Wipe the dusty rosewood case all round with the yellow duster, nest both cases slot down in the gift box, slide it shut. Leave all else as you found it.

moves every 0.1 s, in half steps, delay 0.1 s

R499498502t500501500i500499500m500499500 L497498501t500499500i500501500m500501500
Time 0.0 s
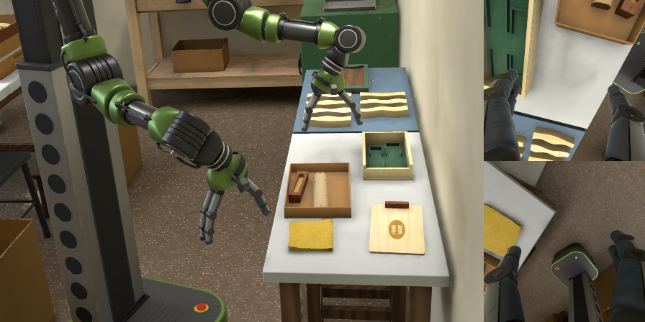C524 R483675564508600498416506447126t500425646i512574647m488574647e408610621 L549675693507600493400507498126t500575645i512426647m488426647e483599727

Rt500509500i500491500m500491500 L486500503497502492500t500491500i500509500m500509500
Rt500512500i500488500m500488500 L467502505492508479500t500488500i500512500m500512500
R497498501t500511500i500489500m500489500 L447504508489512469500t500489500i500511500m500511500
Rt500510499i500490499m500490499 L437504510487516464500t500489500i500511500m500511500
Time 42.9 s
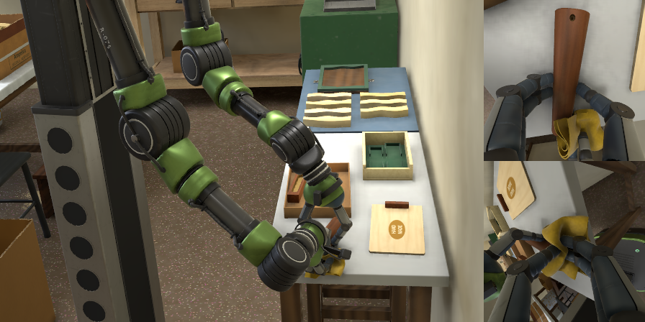C524 R527694553530572562465569436000t500488645i512502645m488503645e448612546 L531699582499600501588501452029t500524644i512478646m488478646e468615657

R429448448475506492500t500524487i500484492m500485492
R413448454472508488500t500527485i500482490m500482490
R426456464476506490500t500529483i500480489m500480489
R454472480
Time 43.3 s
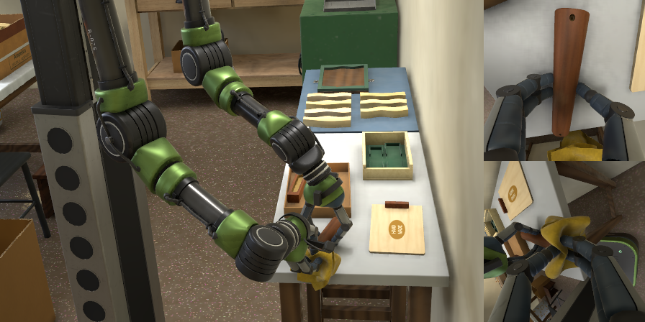C524 R517686543537578550467561429000t500488645i512502645m488503645e432615556 L531699582499600500588501452029t500524644i512478646m488478646e469615657

R482488492
Rt500527484i500482489m500482490
Rt500522489i500486493m500486493
Rt500516493i500491496m500491496
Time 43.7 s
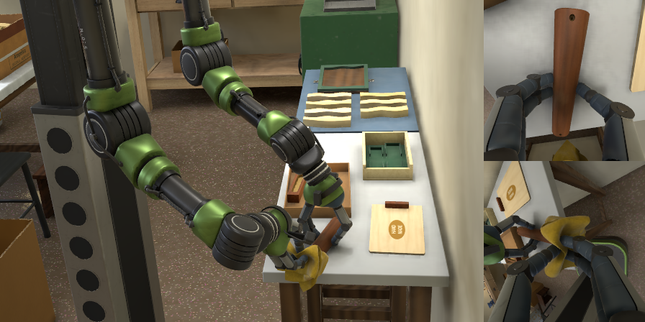C524 R513684541538580547467559426000t500488645i512502645m488503645e430616558 L531699582499600501588501452029t500524644i512478646m488478646e469615657

Rt500515494m500492497
Ri500492496
hold
Ri500491496m500491496
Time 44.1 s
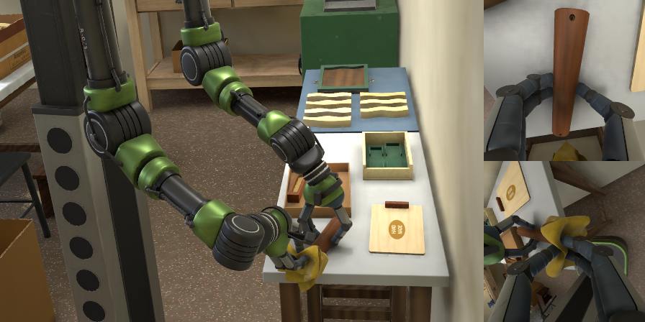C524 R513684541538580547467559426000t500488645i512503646m488504646e430616558 L531699582499600501588501452029t500524644i512478646m488478646e469615657

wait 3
L498486506494496499500
L496468509488490497500
L496452514478484495500
L495446517473480493500
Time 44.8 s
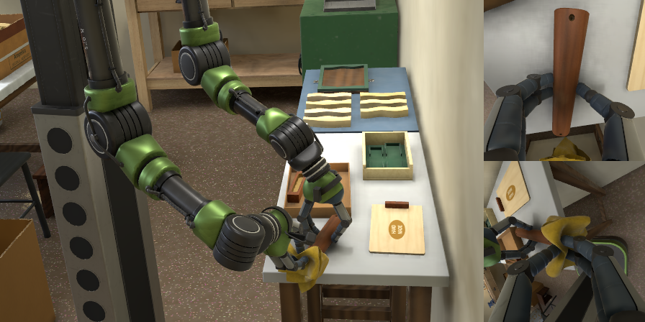C524 R513684540538580547467559426000t500488645i512503646m488504646e430616558 L531695583500600495590497456029t500524644i512478646m488478646e466616661

L494448519468476493500
L494448519466476494500
L496450520463474495500
R499498502496500498500 L498452519463476495500
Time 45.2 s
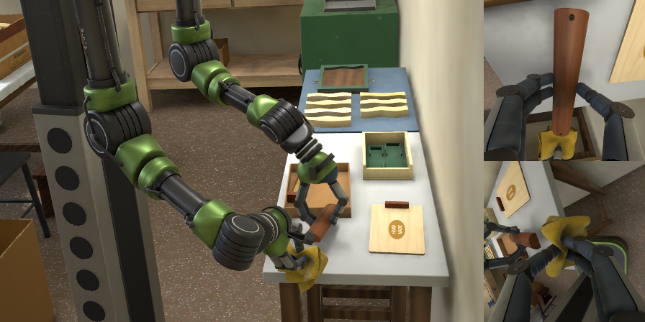C524 R513684541538580547467559426000t500488645i512503646m488504646e430616558 L530687586506597476595487470029t500524644i512478646m488478646e458615671

R503488512484500491500 L497456518464476498500
R506476527471500486500 L497458518464476498500
R510466537461500479500 L496460520463476499500
R512462542457500477500t500516492i500490495m500490495 L493462521461478499500
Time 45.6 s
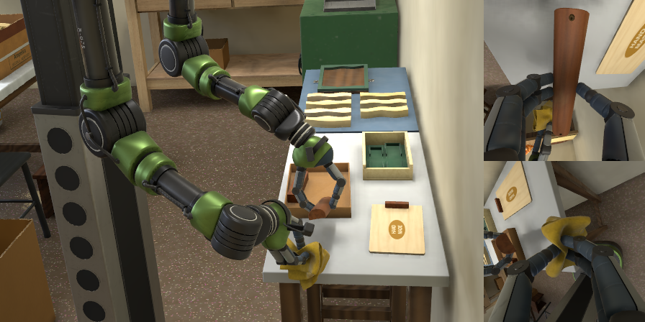C524 R514681543543583536471551419000t500488645i512503646m488504646e424616564 L530679588513590458597481488029t500524644i512478646m488478646e452614679

R513460545456500477500t500519491i500487494m500487494 L493466521462478501500
R515458546456498477500t500522488i500485492m500485492 L494470519462478503500
R517454551455494478500t500524487i500483491m500483491 L497472518462480503500
R519448556455492483500t500527484i500481489m500481489 L496474515462476508500
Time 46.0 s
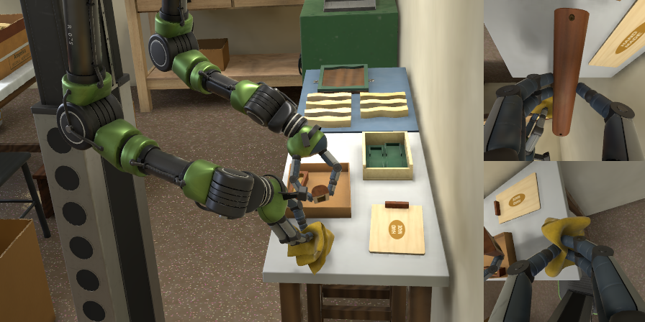C524 R517674551554583515477531408000t500489645i512503646m488504646e412614570 L529674591518578441598481504029t500524644i512478646m488478646e445612685

R527436568458484491500t500529482i500479487m500479488 L497482512465452531500
R530426576460474498500t500524487i500483491m500483491 L499490506468428558500
R525442559450446500500t500518491i500487494m500488494 L502496501470410579500
R514468532437418499500t500514494i500491496m500492496 L500500500472404590500
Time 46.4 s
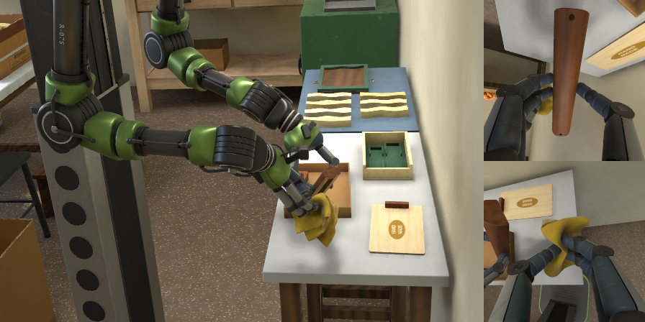C524 R522663562556583501492507401000t500489645i512503646m488504645e406613567 L529671592522571433591510540029t500524644i512478646m488478646e445612685

R505490509428396500500t500515493i500490495m500490496 L498500499473402593500
R502498501426388501500t500518491i500487493m500488494 L496500498472402595500
R498498499423386502500t500521489i500485492m500485493 L496498498472402595500
R497500501423386502500t500524487i500483491m500483491 L496498498472402595500
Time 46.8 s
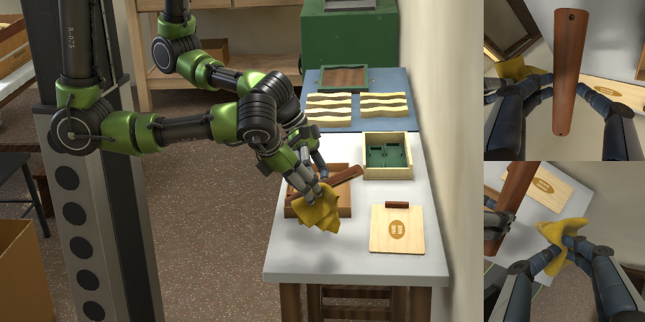C524 R523662563557582501550466421000t500489645i512503646m488504646e415615563 L529672592523570433538557573029t500524644i512478646m488478646e450614679

R497500501423386502500t500526485i500481489m500481490 L497498501472404595500
R497498501423386502500t500528483i500479488m500479488 L497498501472404595500
R497498501421386501500 L498498499470404594500
R497498501421386501500 L498498499470404594500
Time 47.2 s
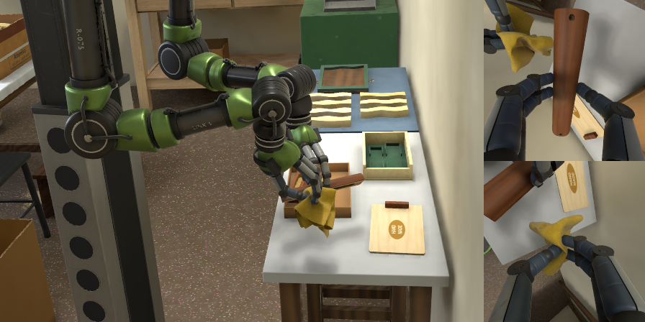C524 R523662563557582501582443489000t500490645i512503646m488504645e420615561 L529671592523571433461569561029t500524644i512478646m488478646e455615671

R497500501421386501500t500526485i500480489m500481490 L498498499470404596500
R497500501421386501500t500523487i500483491m500483491 L497498501469408591500
R497500501419386500500t500518491i500487493m500488494 L497496507466430570500
R496498500419386500500t500515493i500489495m500490495 L496494514462456542500
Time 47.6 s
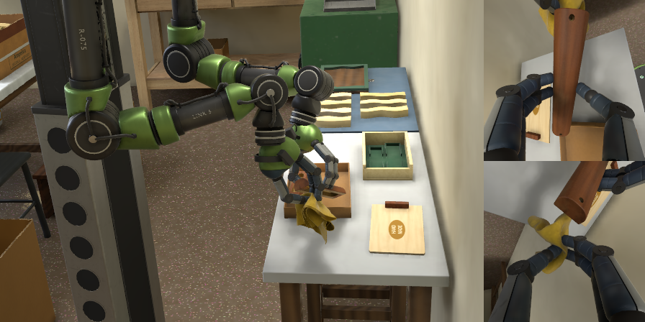C524 R523662563556583502563456564000t500490645i512503646m488504645e418615559 L529671592522570432410542514029t500524644i512478646m488478646e457615669

R496498500420386498500 L497492518458476521500
R497496503426390501500t500518491i500487493m500488494 L497492518456482511500
R504484515456414507500t500520490i500485492m500485493 L497494518457484510500
R514468528486440518500t500523487i500482490m500483491 L495498517457486510500
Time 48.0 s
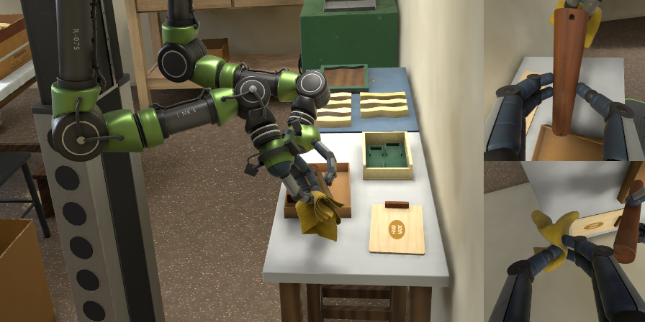C524 R523662564554584503508491599000t500490645i512504646m488504646e411614556 L529670595525554420406532492029t500524644i512478646m488478646e452615669

R519458537511462524500t500522488i500483491m500484492 L497502518457488510500
R523458538520472528500t500516492i500488494m500488494 L497506518457488510500
R520462535527476529500t500513494i500490495m500491496 L498508519456490511500
R519464532529476528500 L497510518456490511500
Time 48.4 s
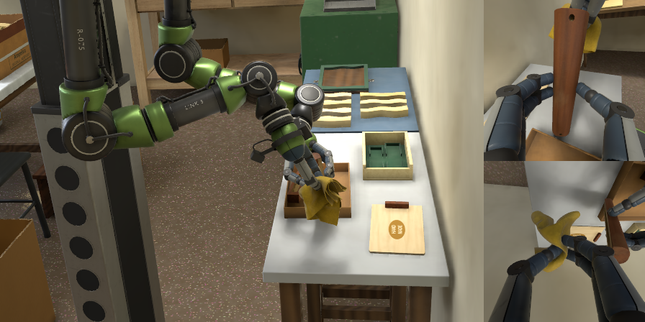C524 R526655570539590519490483598000t500490645i512504646m488505646e419615559 L528670597528534410405523479029t500524644i512478646m488478646e451615668

R514466528531478529500 L497512516455492513500
R513468525532478527500 L494516515455494513500
R512472523532478527500 L496520515457496514500
R514474523533480525500 L496524515460496513500
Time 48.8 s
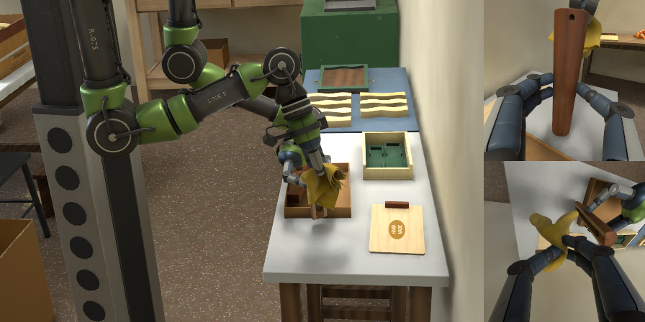C524 R528650575520590540482463591000t500490645i512504646m488505646e431616561 L528672600530512405405509471029t500524644i512478646m488478646e457616666

R515476522535480526500 L497528512472496510500
R513476521535480524500 L498530506485498504500
R511476520535482524500 L497522501
R509478519536482522500
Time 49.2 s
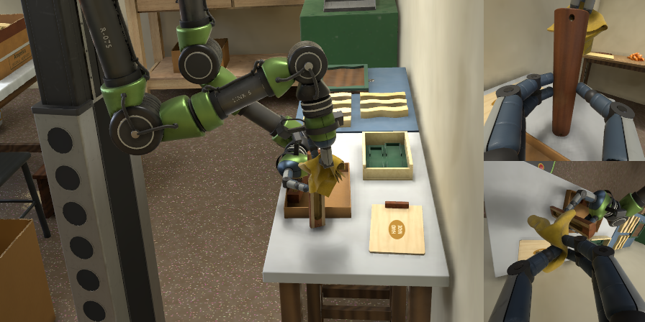C524 R530647579502581558479443580000t500490645i512504646m488505646e442615561 L528677601531500405405501469029t500524644i512478646m488478646e466616665

R509478519538484523500
R510480517538482523500
R510480517538484523500 L497500501
R510482517534484521500
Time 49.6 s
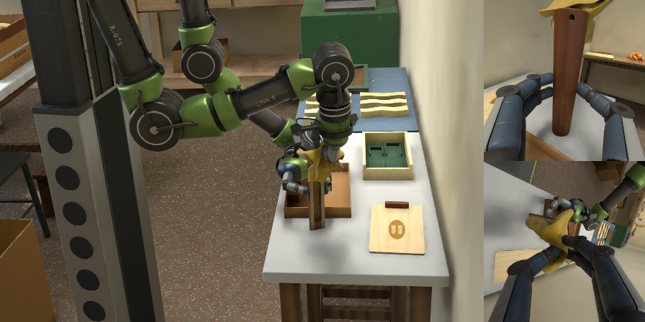C524 R532643583485566574481425563000t500490644i512504646m488505646e453612559 L528677601531501405405501469029t500524644i512478646m488478646e466616665

R506486511526488516500
hold
R499496502
hold
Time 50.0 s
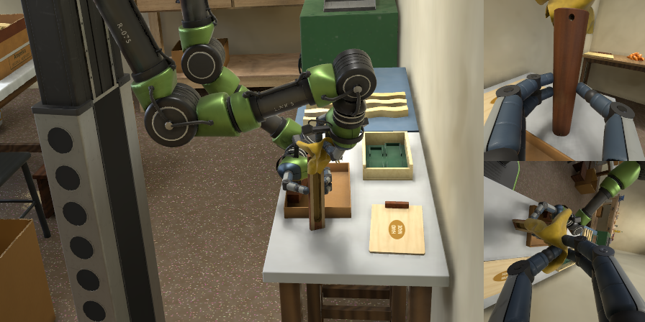C524 R532641585476556580484417554000t500490644i512504646m488505646e458611558 L528677601531501405405501469029t500524644i512478646m488478646e466616665

hold
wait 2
R498500506
R488504532500502500500 L498502499
R478512560 L498506499
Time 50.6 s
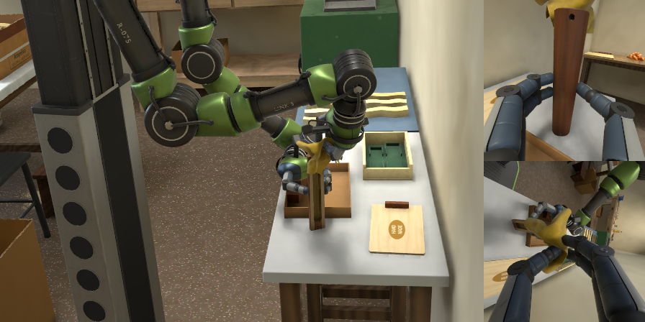C524 R533641585477556580484417554000t500490644i512504646m488505646e458611558 L528677601531501405405501469029t500524644i512478646m488478646e466616665

R478528560496502498500
R484546541493502497500
R495558511491502496500
R501564494490500498500
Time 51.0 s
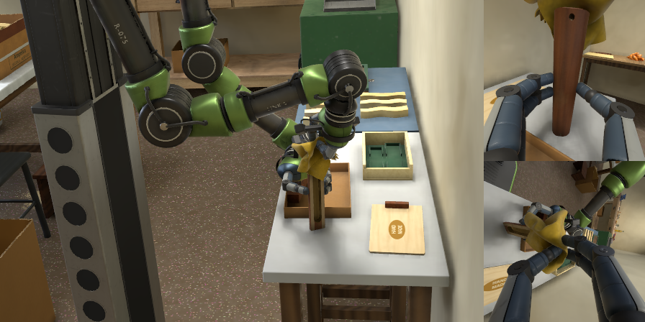C524 R530648594478559578484419557000t500490644i512504646m488505646e453612561 L528678601531500405405502469029t500524644i512478646m488478646e467616665

R500560496
R498560506
R495578511
R496602509t500514494i500489495m500489495
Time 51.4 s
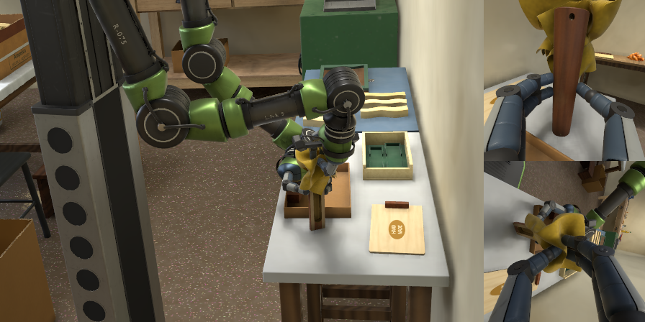C524 R530657593478561576483421559000t500490644i512504646m488505646e453612561 L528678601531500405405502469029t500524644i512478646m488478646e467616665

R498620504t500517492i500487494m500487494
R499628502t500520489i500484492m500484492
R497630501t500523488i500482491m500482491
R497632503t500525485i500480489m500480489
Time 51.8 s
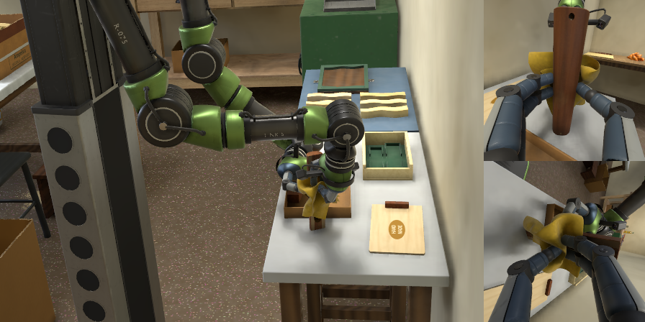C524 R530679594478561576483420558000t500490644i512504646m488505646e456611561 L528678602531500405405502469029t500524644i512478646m488478646e467616665

R496632505t500527484i500478488m500479488
R496618505
R496546505m500479488
R496478505
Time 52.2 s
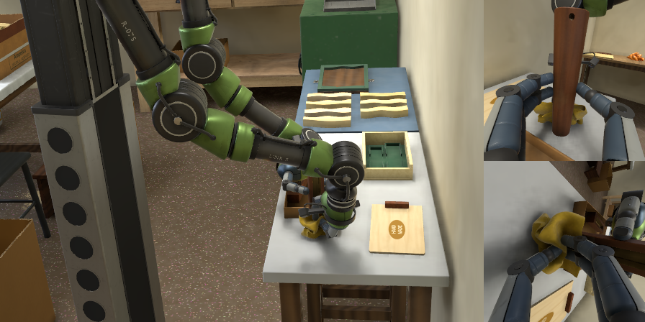C524 R530697593478560577483420558000t500491644i512504646m488504646e464608561 L528678601531500405405502469029t500524644i512478646m488478646e467616665

R493490506496502498500
R496530505
R497514503i500479488
R498472504
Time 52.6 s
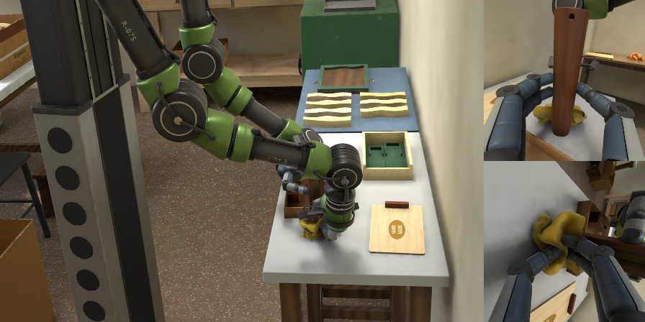C524 R530697594479561576483421559000t500491644i512504646m488505646e463609561 L528678601531500405405502469029t500524644i512478646m488478646e467616665

R496490505
R498530504
R497512503
R497452503
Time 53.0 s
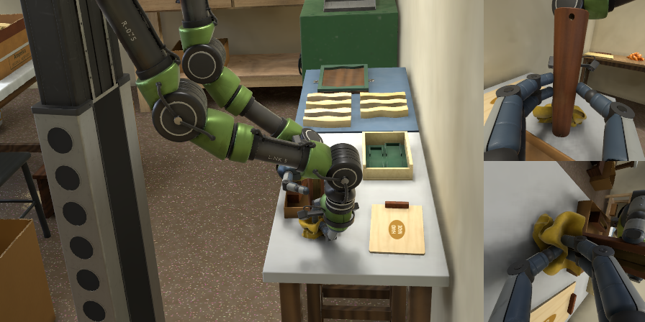C524 R530698594479562576483421559000t500491644i512504646m488505646e463609561 L528678602531500405405502469029t500524644i512478646m488478646e467616665

R494400504
R497370503
R497362503
R496360505
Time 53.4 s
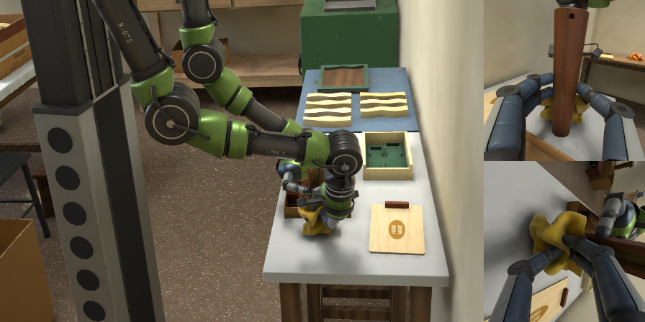C524 R530682594479562576483422560000t500491644i512504646m488505646e454612561 L528678602531500405405502469029t500524644i512478646m488478646e467616665

R496360505
R497374503
R497446501
R497518501
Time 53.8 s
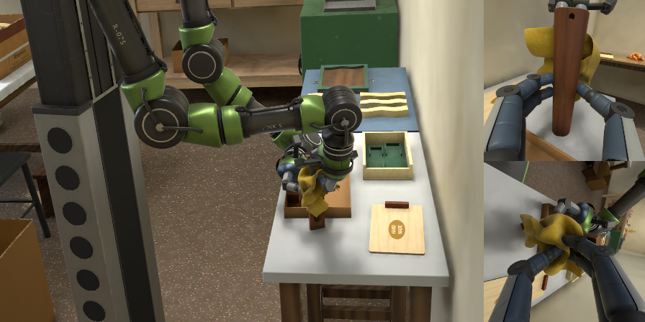C524 R530660594480562575483422560000t500491644i512504646m488505646e452613561 L528678602531500405405502469029t500524644i512478646m488478646e467616665

R497518501
R502480496
R530468471
R559494445
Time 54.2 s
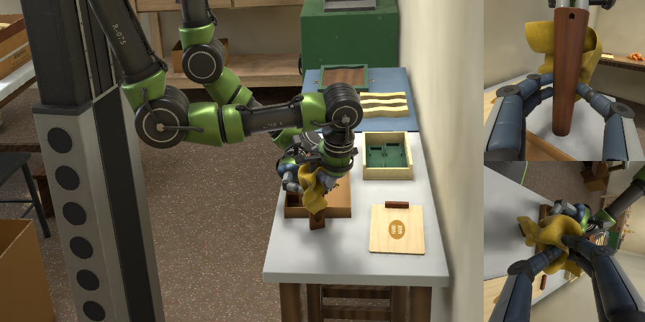C524 R530661594479562576483421559000t500491644i512504646m488505646e453612561 L528678602531500405405502469029t500524644i512478646m488478646e467616665

R590528428t500522488i500482491m500482491
R599542432t500516492i500487494m500487494
R574534454t500515493i500488494m500488494
Rt500518491i500485493m500486493
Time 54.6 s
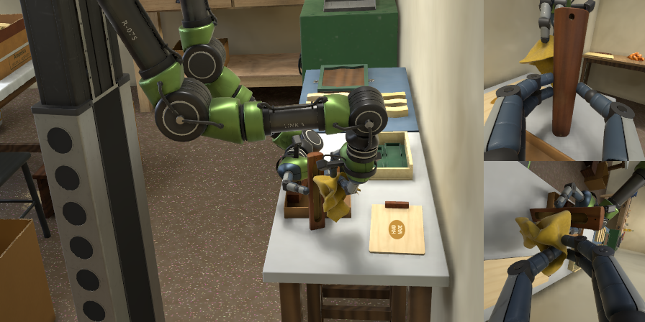C524 R544665583478561576483421559000t500490644i512504646m488505646e470606557 L528678601531500405405502469029t500524644i512478646m488478646e467616665

R509504493t500521489i500483491m500483492
Rt500520490i500484492m500484492
Rt500514494i500488495m500489495
Rt500512495i500490496m500490496
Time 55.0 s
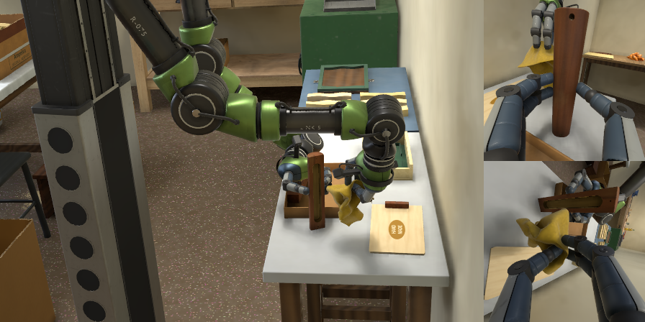C524 R547666581479561576483421559000t500490644i512504646m488505646e471605557 L528678601531500405405502469029t500524644i512478646m488478646e467616665

R500500500
Ri500490495
R500500500
hold
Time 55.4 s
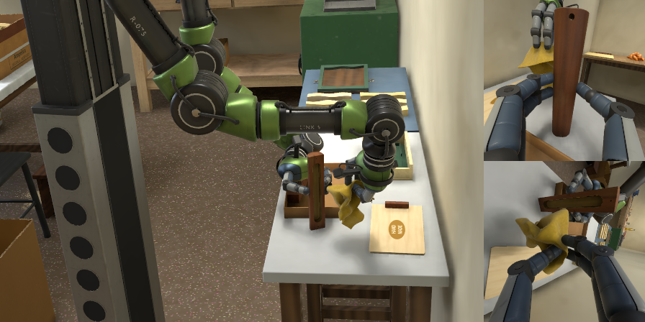C524 R547666581479562576483421559000t500490645i512504646m488505646e471605557 L528678601531500405405502469029t500524644i512478646m488478646e467616665

hold
hold
hold
hold
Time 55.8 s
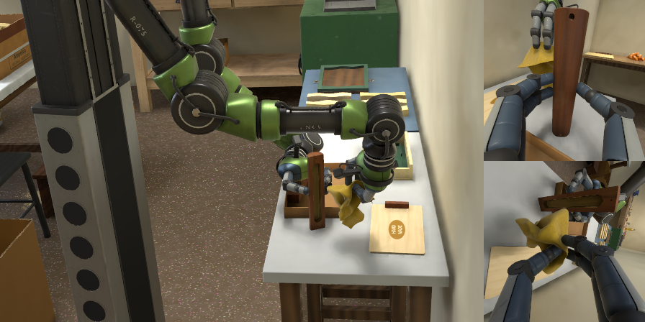C524 R548666581479562576483421559000t500490645i512504646m488505646e471605557 L528678601531500405405502469029t500524644i512478646m488478646e467616665

R498500499
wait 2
R485504504488510497500 L503482508509498499500
R474508510477518497500 L509460515520496500500
R460510518468526493500 L518446525532492496500
R457508519466528492500 L519448532539490495500
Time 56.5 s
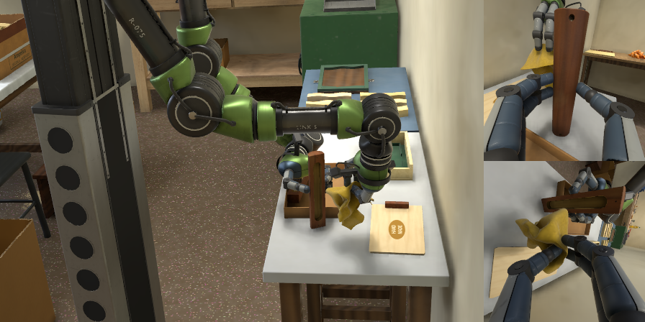C524 R546667582484567572486426566000t500490645i512504646m488505646e464608559 L529675603532507406405504468029t500524644i512478646m488478646e458616666

R453510519467530490500 L524456536544490495500
R457510519467532490500 L525462537546490494500
R460512518470532489500 L530464537546490494500
R461512516470534489500 L532466538546490494500
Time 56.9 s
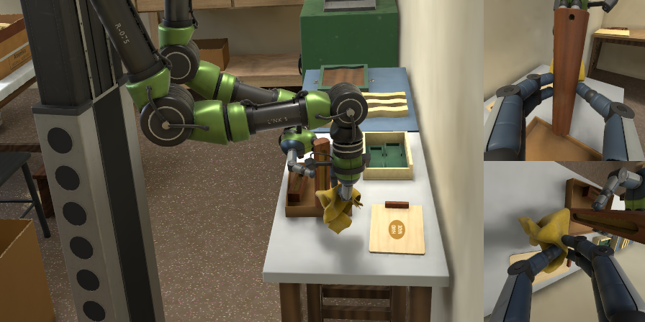C524 R539669585500581559496441581000t500490645i512504646m488505646e450613562 L533668609538530412407515465029t500524644i512478646m488478646e448615666

R458514517472534488500 L532466538546490494500
R457514519473534486500 L529468539546490494500
R455512518475534483500 L529468539548490495500
R457512519476534481500 L528470540548490495500
